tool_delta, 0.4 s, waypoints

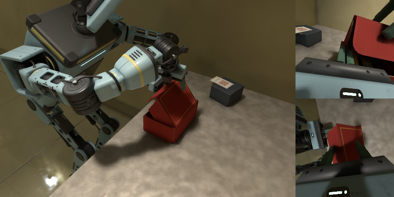R 112 543 807, 24 90 36, 84 0 -54, 66. L 137 620 873, 83 7 -55, -55 -2 -84, 2. Base. Camera 727, 0 61 79, 100 0 0

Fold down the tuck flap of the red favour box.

R493506515489500495486 L500500500500499499498
